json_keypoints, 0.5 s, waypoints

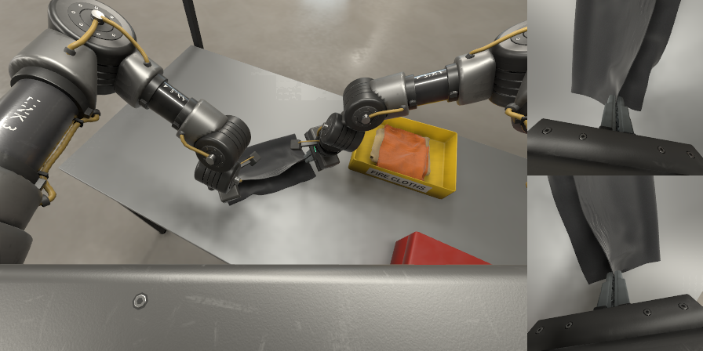R 519 -138 55, 29 18 -94, 88 32 34, 2. L 431 99 54, 35 3 -94, -88 -32 -34, 2. Base. Head 0 61. Camera 116 0 670, 48 0 -87, 0 -100 0
{"right": {"points": [483.2, -159.2, 167.5, 508.8, -141.4, 51.1, 528.2, -134.3, 58.5]}, "left": {"points": [388.9, 94.8, 166.8, 421.1, 95.1, 50.6, 440.5, 102.2, 58.1]}, "base": [0.0, 0.0, 0.000], "head": [0.001, 1.065]}

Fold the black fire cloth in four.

{"right": {"points": [462.2, -167.4, 147.1, 488.7, -149.3, 31.1, 506.4, -142.8, 37.8]}, "left": {"points": [368.9, 87.3, 146.6, 402.1, 88.0, 30.9, 419.8, 94.4, 37.7]}}
